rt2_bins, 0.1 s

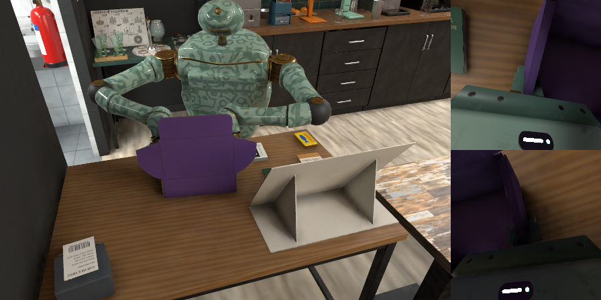R 551 -140 25, 33 9 -94, 27 -96 1, 15. L 479 91 20, 30 8 -95, 27 -96 0, 9. Base. Camera 1403 231 739, -82 -15 -55, -17 99 -1

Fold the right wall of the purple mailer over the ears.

0 128 128 126 128 128 128 221 128 128 128 128 128 128 239 128 128 128
